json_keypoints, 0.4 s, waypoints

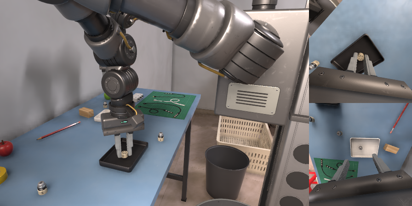R 533 69 143, 0 0 -100, 91 41 0, 70. L 355 298 28, 0 0 -100, 71 71 0, 19. Base. Camera 58 728 370, 40 -85 -35, -91 -42 0
{"right": {"points": [533.1, 69.1, 263.2, 492.0, 50.6, 143.3, 573.4, 87.7, 143.1]}, "left": {"points": [354.7, 298.2, 148.0, 369.0, 311.7, 28.0, 341.4, 284.0, 28.0]}, "base": [0.0, 0.0, 0.000]}

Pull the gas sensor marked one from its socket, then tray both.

{"right": {"points": [532.8, 69.4, 262.7, 492.2, 50.3, 142.7, 573.4, 88.0, 142.7]}, "left": {"points": [354.9, 299.0, 142.9, 362.4, 305.3, 22.9, 348.3, 291.1, 23.0]}, "base": [0.8, 0.0, 0.000]}
